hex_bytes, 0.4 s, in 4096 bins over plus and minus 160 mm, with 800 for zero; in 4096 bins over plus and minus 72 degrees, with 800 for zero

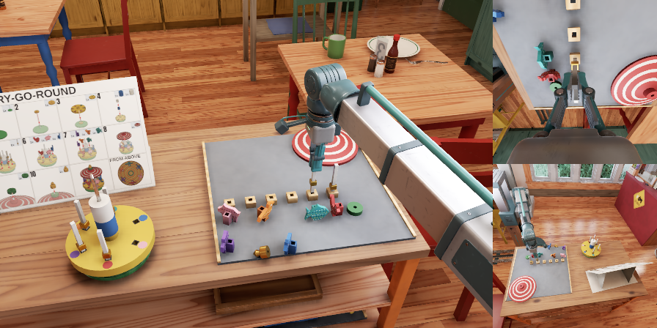R 165 675 830, 0 100 0, -16 0 99, 8. Base. Camera 1649, -1 63 78, 100 1 0

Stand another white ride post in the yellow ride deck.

B6E70364A7FC801875FFF800800800
